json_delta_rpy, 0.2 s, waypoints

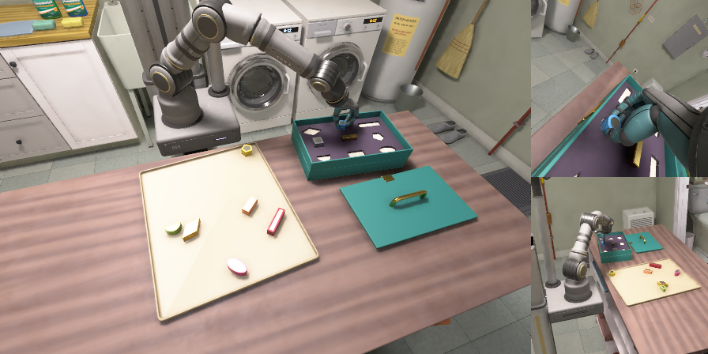R 318 500 938, -4 2 -100, 6 100 1, 20, tips 13 22 104, 20 56 106, 6 55 105. Base. Camera 901 40 1478, -61 21 -76, 30 95 2

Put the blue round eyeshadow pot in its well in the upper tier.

{"arm": {"position": {"x": 0.0, "y": -0.4, "z": -3.7}, "grip": 0.07, "thumb": {"thumb_x": 1.4, "thumb_y": 13.7, "thumb_z": -3.9}, "index": {"index_x": -1.1, "index_y": -7.4, "index_z": -1.8}, "middle": {"middle_x": -0.4, "middle_y": -6.1, "middle_z": -2.9}}, "base": {"forward": 0.0, "left": 0.1, "turn_left": 0.0}}
